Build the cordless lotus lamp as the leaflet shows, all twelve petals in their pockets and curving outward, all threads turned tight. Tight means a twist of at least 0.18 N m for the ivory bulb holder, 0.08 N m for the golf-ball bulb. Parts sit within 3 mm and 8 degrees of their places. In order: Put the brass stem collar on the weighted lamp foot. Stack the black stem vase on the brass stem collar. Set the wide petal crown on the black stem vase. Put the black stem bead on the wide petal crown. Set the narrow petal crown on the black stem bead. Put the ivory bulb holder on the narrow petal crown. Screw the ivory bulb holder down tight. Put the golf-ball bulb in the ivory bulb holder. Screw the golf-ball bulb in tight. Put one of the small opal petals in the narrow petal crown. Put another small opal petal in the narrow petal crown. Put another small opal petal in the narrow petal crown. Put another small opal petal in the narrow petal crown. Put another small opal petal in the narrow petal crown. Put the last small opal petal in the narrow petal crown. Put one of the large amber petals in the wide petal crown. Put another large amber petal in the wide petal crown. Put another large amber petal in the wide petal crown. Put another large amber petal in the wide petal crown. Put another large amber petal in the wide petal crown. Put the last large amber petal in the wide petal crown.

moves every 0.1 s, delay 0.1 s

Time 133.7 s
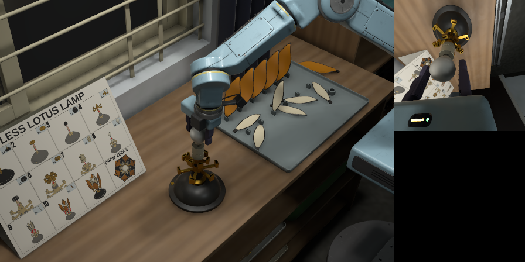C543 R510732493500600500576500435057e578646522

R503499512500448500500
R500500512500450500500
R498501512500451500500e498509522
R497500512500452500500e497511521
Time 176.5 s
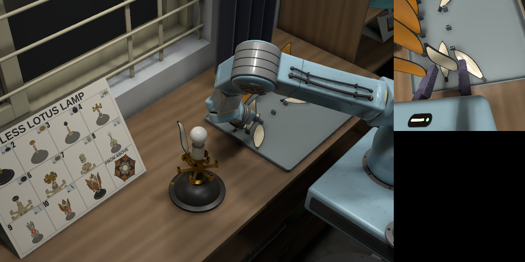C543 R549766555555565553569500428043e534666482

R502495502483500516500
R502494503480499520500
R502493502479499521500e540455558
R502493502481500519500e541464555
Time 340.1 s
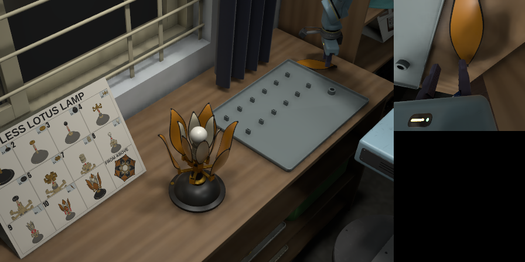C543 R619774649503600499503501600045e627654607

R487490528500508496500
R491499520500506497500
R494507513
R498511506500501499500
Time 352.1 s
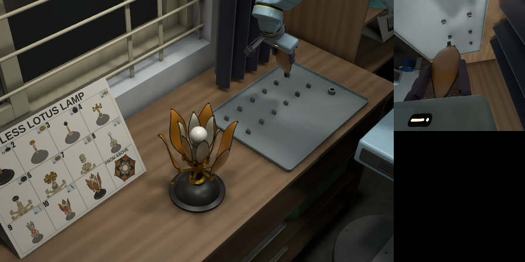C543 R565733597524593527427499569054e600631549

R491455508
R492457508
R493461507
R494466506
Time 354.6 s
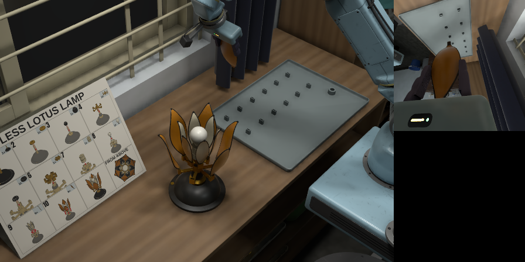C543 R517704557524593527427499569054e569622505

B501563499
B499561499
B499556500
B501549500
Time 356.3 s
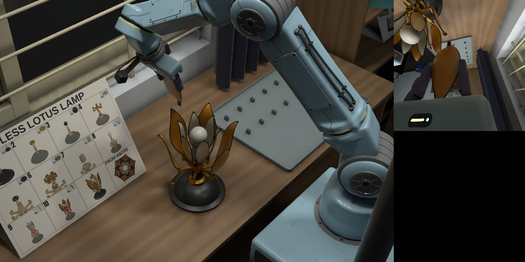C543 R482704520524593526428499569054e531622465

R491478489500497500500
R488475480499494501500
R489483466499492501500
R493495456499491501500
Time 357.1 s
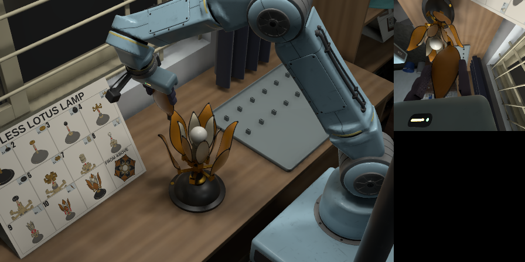C543 R478699494516594528415499553054e538615453

R516539462499488501500
R519542469499488501500
R521543481499489501500
R522544492499490500500
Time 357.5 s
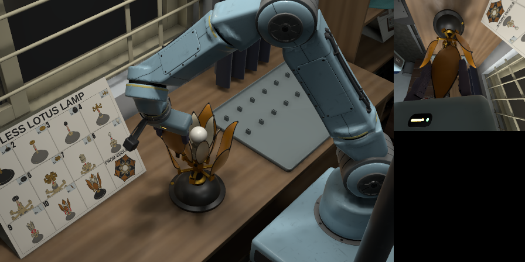C543 R485716478510595530407498537054e539614447

R518534506499494500500
R512524516
R507515516500499500500
R504508510
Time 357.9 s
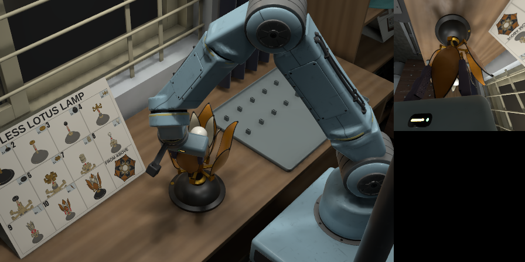C543 R492732479507595530404498527054e535617448

R502503505
hold
hold
hold
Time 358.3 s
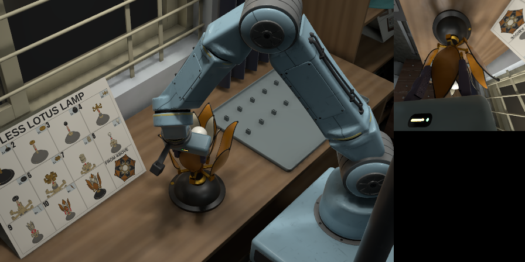C543 R494734482507595531404498527054e533618450

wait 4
R500500501
hold
hold
hold
R500501499
R500502499
R500503499500501501500
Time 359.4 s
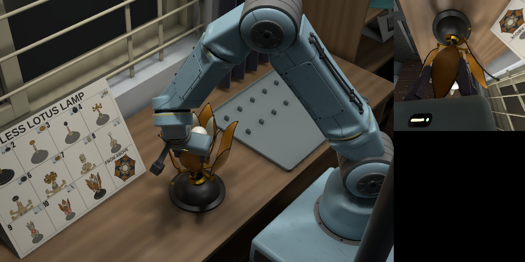C543 R494734482507595531404498527054e533618450

R501503499499501501500
R501503499
R500504500
R500504500
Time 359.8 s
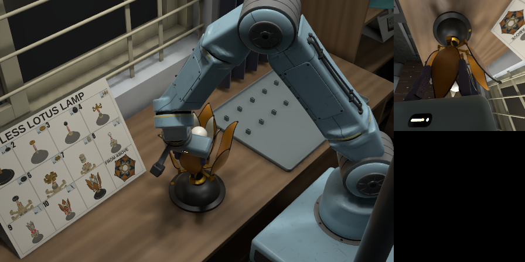C543 R494735482506595530404497528054e533619450

R500504500
R500505500
R500505500
R500505500
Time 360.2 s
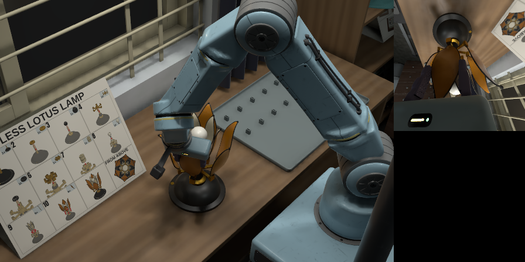C543 R494737482506595530404498527054e531620450

R500505500
R500504500
hold
hold
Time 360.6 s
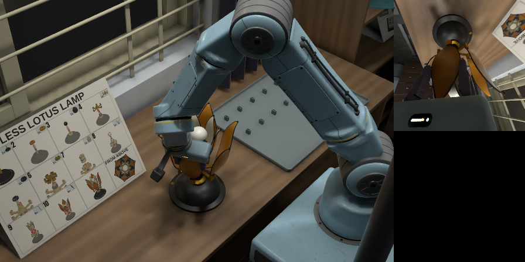C543 R494739481506595530404498527054e530621449

R499501501500500500510
R499501501500501500504
hold
hold
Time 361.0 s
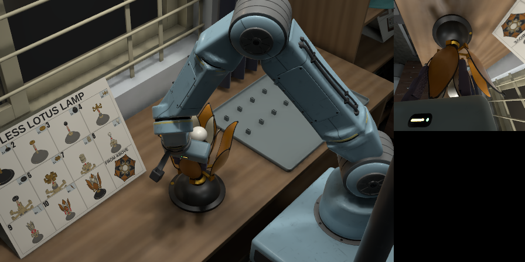C543 R493740482507595530404498528058e529621449

hold
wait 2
R499494498
R499487496
R499478493
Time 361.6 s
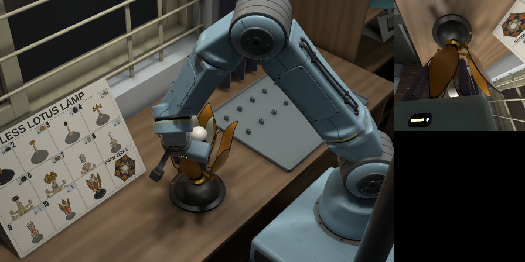C543 R493739481506595530404498528058e530621449

R498473491500500500514
R497473490
R494477488e515490499
R487486482
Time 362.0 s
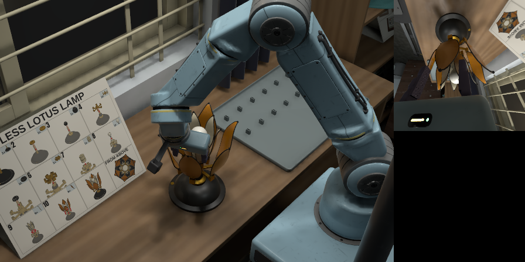C543 R493728478506595530404497528065e538615448

R480494476
R478499475
R481500478
R487500484
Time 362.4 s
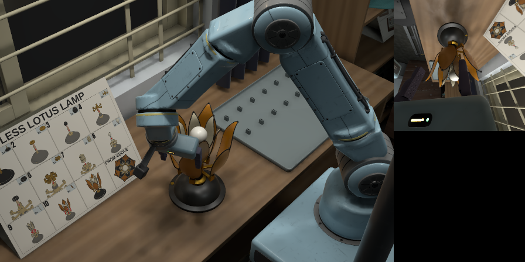C543 R485724468506595530404498528072e537615445

R492500490
R497500496
hold
hold
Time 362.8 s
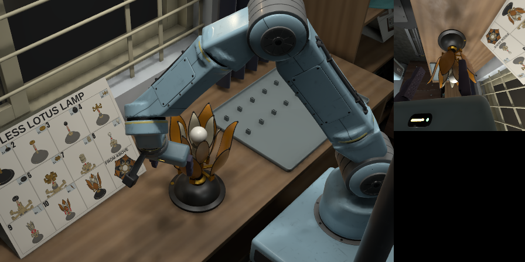C543 R481724463506595530404498528072e535617442

hold
hold
hold
hold
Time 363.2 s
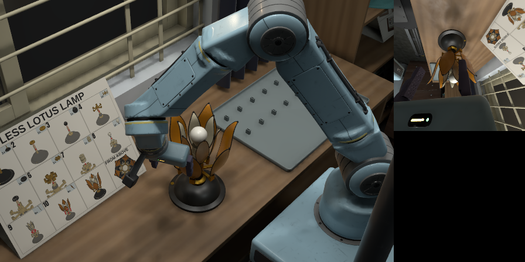C543 R481724463506595530404498528072e535617442

hold
hold
hold
hold
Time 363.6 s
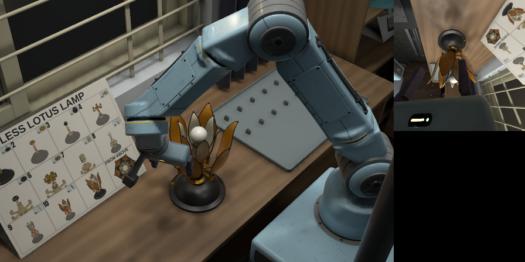C543 R481724463506595530404498528072e535617442

done
